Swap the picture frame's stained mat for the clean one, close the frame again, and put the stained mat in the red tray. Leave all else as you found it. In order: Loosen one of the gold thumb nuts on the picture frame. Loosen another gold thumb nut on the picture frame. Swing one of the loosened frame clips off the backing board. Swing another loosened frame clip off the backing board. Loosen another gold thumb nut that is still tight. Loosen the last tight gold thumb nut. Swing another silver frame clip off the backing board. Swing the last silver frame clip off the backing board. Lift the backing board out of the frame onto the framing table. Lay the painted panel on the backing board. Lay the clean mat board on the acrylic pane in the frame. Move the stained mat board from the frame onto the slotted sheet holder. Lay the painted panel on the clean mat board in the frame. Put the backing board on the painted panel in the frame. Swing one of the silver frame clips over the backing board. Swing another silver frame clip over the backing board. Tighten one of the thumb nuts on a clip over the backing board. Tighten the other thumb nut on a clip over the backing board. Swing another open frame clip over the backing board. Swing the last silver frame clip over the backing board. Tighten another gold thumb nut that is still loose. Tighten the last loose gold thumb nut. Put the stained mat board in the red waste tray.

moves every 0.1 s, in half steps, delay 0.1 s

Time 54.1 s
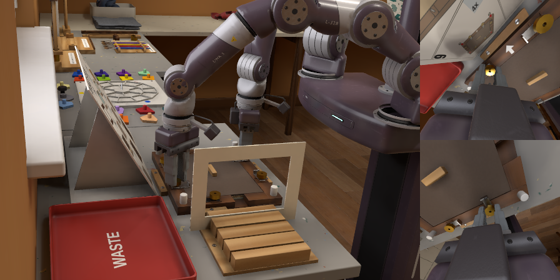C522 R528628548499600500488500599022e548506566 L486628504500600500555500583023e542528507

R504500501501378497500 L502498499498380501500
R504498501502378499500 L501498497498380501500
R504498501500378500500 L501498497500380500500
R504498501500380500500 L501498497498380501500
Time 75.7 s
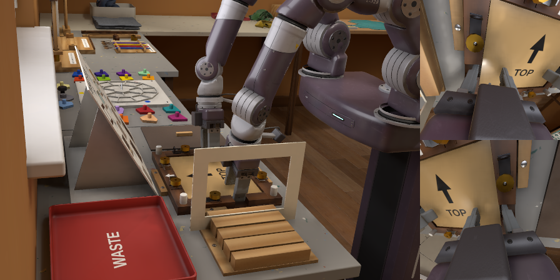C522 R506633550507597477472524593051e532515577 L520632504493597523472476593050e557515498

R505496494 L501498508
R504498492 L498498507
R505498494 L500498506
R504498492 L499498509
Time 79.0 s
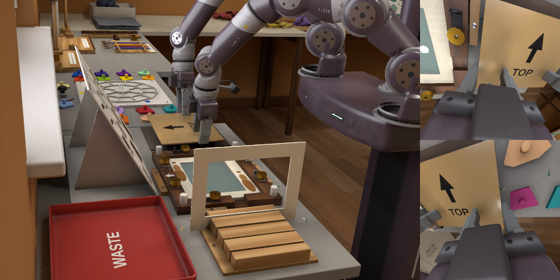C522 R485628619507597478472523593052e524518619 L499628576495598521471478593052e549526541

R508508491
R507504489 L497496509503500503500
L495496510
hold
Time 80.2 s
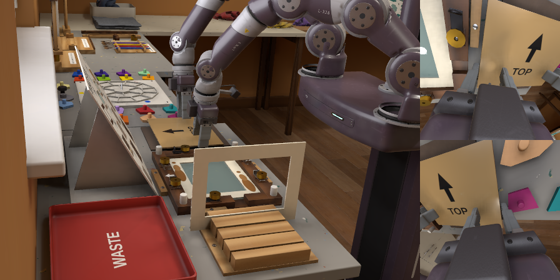C522 R485630620507597477472524593051e523520620 L499629575493597523472476593050e549526540

R574442436515466500500 L545440429460500487500
R586434416520452504500 L562448413465500490500
R577434404521444512500 L576468411480500496500
R541442392517438526500 L585484416
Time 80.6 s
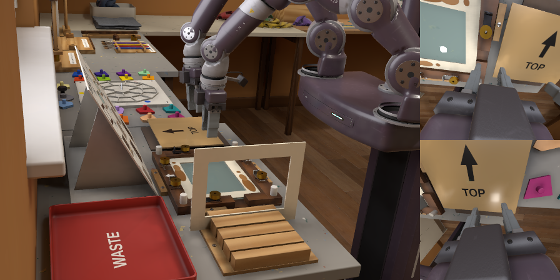C522 R497619609510599488452515587051e533506609 L507619563499600504471496596040e554515539

R501452384513436540500 L588492421
R448468384504448553500 L591496423
R408478391492464561500 L591496423
R384478399485474570500 L588496421
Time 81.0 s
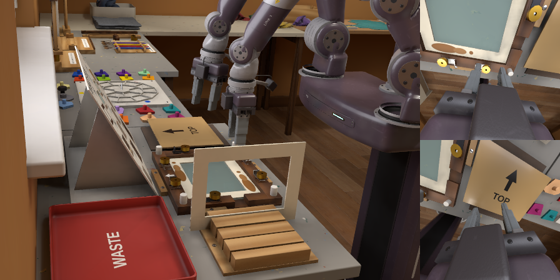C522 R497610586484599498420489560051e547496595 L525617546499600501471499596040e563504531

R375470405481478578500 L586498420
R379454404480480582500 L582498415
R390442399479478584500e492522482 L574498409e523476453
R409436393482474583500e469554464 L560500412
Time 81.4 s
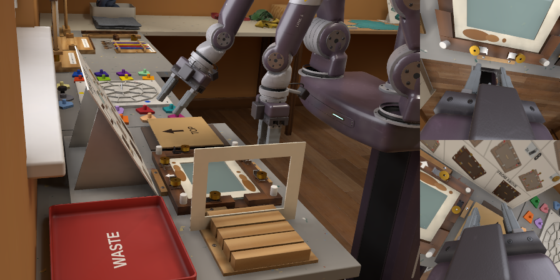C522 R472604566438576481427453549051e544501589 L542617529499600501471499596040e572497521

R426438381488468581500e459564456 L546502420
R454444374500458578500 L530502442
R480448370511452574500 L518500465
R503454371519450572500 L510498484
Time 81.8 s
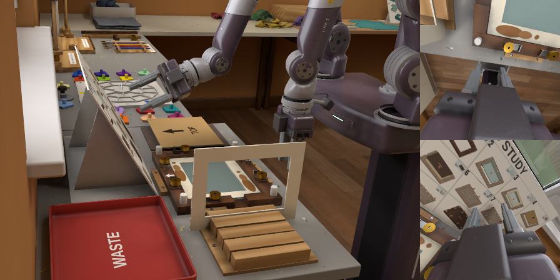C522 R456592541415531458452421539051e537514580 L552618513499600501471499596040e576495512

R519464374522450571500 L505500494499500498500
R531472381524450570500 L502500499
R543478385526452569500
R554486393524454570500
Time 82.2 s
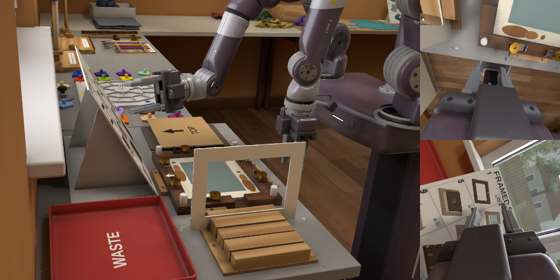C522 R458584515427500432489401513051e533526572 L553618511500600500471500596040e576495511

R561496401523454572500
R566508412524456574500
R571516419522458575500
R571526427520460576500
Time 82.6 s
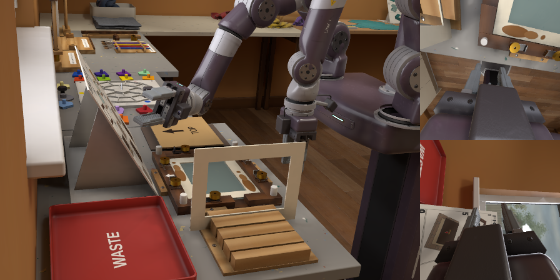C522 R470584493458484411538408498051e529537567 L553618511500600500471500596040e576495511

R572536435518460576500
R571546446517462579500
R568554455515464579500
R558560465511466574500
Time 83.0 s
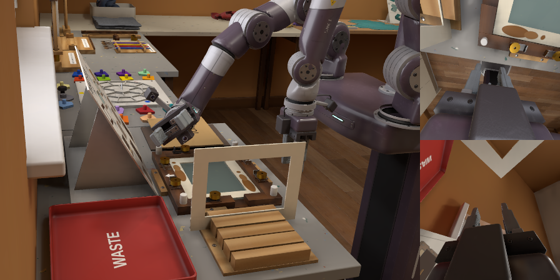C522 R484591479494483402581442505051e527550563 L553618511500600500471500596040e576495511

R548562472509468568500
R536556482508474558500
R526546490506480544500
R517530495503488528500
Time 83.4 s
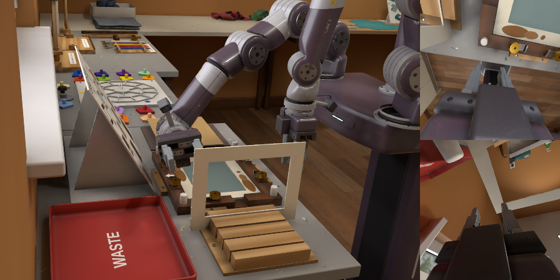C522 R494603472522495403596486522051e525563560 L553618511500600500471500596040e576495511

R510516497501494516500
R504504499501496508500
hold
hold
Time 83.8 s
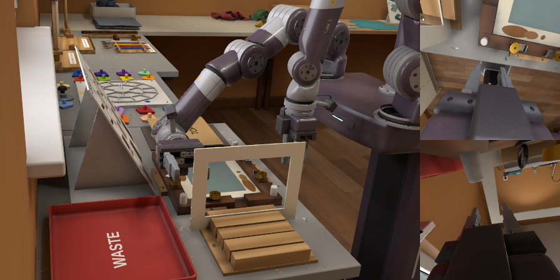C522 R496608471529500404596500529051e525567559 L553618511500600500471500596040e576495511

hold
R503498501
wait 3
R513494489
R524490476500498500500
